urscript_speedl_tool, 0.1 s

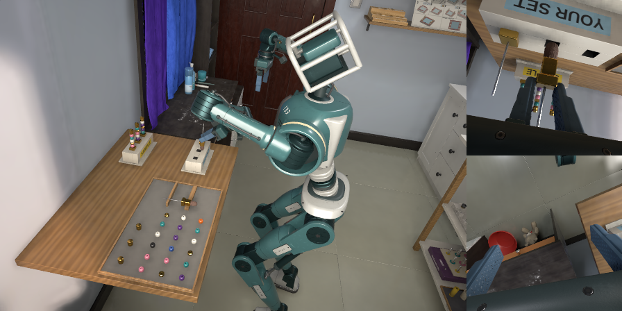R 187 583 1435, 0 100 0, -34 0 -94, 110. L -54 756 1212, -76 64 13, -16 1 -99, 23. Base. Camera 883, 6 57 82, 100 -10 0

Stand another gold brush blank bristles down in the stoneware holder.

speedl(in_tool([0.000, 0.000, 0.000, 0.00, 0.00, 0.00]), a=5) # right
rq_move(0) # right
speedl(in_tool([-0.017, 0.000, 0.026, 0.00, 0.00, 0.00]), a=5) # left
rq_move(223) # left
set_base([0.000, 0.000, 0.00])
